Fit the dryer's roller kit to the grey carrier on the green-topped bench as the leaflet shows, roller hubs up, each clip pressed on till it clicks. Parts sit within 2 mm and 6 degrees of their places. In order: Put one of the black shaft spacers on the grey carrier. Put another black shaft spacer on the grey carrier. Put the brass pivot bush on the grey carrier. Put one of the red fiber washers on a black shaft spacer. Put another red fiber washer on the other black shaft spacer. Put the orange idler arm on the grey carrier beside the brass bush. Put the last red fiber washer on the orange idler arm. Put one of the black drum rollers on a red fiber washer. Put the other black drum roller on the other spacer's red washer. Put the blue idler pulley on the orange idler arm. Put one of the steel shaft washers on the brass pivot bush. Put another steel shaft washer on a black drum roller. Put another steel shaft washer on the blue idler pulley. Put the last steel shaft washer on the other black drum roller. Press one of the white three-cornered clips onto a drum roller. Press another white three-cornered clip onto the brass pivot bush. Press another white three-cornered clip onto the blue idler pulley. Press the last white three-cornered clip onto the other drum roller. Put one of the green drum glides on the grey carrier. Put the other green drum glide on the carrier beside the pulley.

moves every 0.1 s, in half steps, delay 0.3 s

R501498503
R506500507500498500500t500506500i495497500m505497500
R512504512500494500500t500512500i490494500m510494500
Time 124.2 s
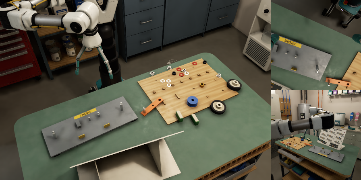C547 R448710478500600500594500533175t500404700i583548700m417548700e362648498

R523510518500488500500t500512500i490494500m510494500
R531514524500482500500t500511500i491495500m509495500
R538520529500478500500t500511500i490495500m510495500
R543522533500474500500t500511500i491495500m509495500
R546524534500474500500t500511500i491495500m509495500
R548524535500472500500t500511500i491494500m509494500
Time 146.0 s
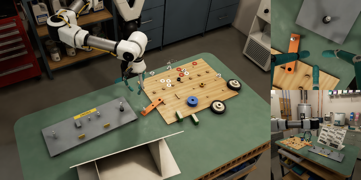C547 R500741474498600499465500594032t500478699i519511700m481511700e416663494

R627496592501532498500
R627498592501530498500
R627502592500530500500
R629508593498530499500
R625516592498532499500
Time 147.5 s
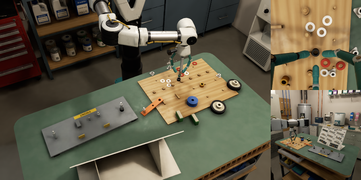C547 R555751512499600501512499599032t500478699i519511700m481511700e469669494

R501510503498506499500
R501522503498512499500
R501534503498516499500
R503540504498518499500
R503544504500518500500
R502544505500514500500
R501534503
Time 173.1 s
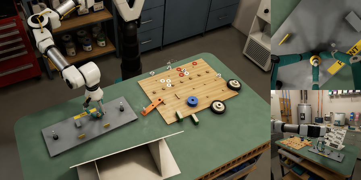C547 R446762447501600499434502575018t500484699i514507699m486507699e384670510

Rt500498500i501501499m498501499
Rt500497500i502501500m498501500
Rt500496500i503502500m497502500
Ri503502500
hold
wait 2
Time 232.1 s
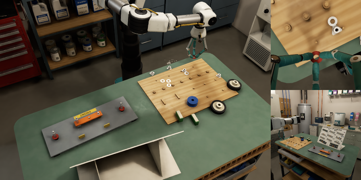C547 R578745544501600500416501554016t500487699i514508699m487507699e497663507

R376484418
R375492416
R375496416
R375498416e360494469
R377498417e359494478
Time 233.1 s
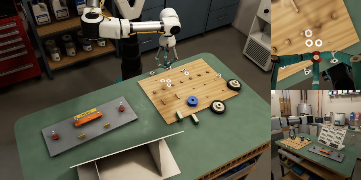C547 R532738512500600500416500554016t500487699i514508699m487507699e449658491

R377498417
R377498417
R375498416
R375498416
R375498416e394500544
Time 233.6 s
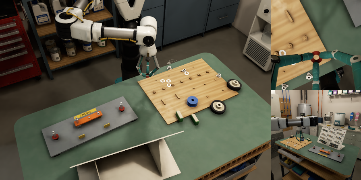C547 R507739495500600500416500554016t500487699i514508699m487507699e422658493

R377498417
R377496417
R377498417
R375498416
R375498416
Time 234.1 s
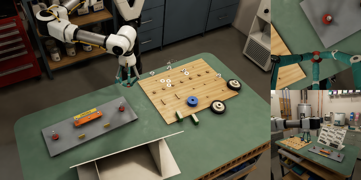C547 R480739476500600500416500554016t500487699i514508699m487507699e396659503

R375498416
R375496416
R375496416e461498529
R375496416
R376496418
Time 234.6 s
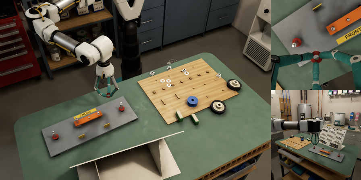C547 R458739461500600501416500554016t500487699i514508699m487507699e385660509

R386498424
R398498433
R416498445
R434496457
R459496475
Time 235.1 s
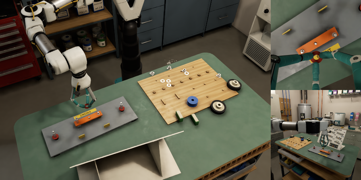C547 R433739444500600501416500554016t500487699i514508699m487507699e379660514

hold
hold
hold
hold
hold
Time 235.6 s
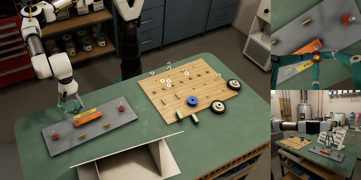C547 R423739437500600501416500554016t500487699i514508699m487507699e379661515

hold
R504496502
hold
hold
R503496504
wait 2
R501506498
R502518492
R501528489
R501530489
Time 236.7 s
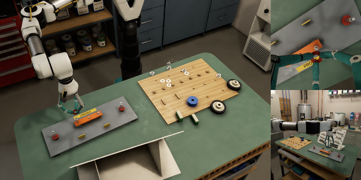C547 R423739437500600500416500554016t500487699i514508699m487507699e379661515

R500528496
R500524500
R502520501
R501518503
R500518504
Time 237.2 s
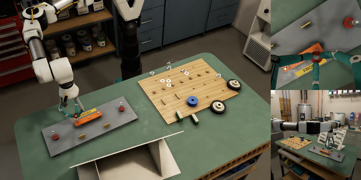C547 R423744435500600500416499554016t500487699i514508699m487507699e381662513

R500518504
R500520504
R501524503
R502530505
R502532505
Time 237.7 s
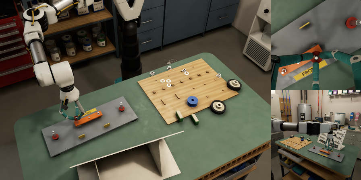C547 R423748435500600500416499554016t500487699i514508699m487507699e381663513

R501528503
R501520503
hold
R501504503
hold
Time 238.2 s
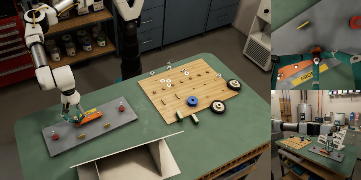C547 R423754435500600500416499554016t500487699i514508699m487507699e381665513

hold
hold
Rt500505498i492495497m508496497
Rt500497500i499500499m500500499
Rt500489501i507504500m492505500
Rt500486501i510506501m489506501
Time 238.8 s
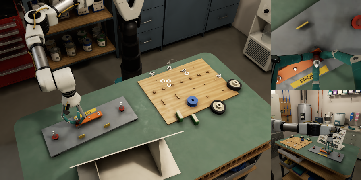C547 R423756435500600500416500554016t500487699i514508699m488507699e381666512

Ri510506501m490506501
hold
Ri501501500
hold
hold
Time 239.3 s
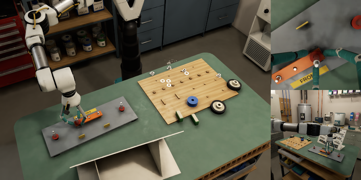C547 R423756435500600500416500554041t500473699i523513699m477513700e381666512

R503494504
R503482504
R503462504
R512438507e500476500
R529422514499500502500e500474500
R562422525e507472495
R596440537498500504500
R623460547
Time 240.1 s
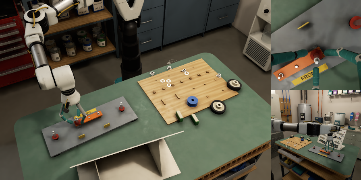C547 R423750435500600500416500554042t500473699i524514699m476514700e381663513

R638478553498500504500
R644488554
R646494555498500504500
R646496555
R646496555500500504500
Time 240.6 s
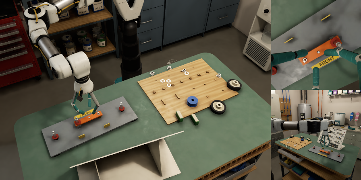C547 R443741442498600498416499554042t500473699i524514699m476514700e387660508

R646496555e583492457
R646496555498500504500
R646496555
R645498556498500504500
R645498556
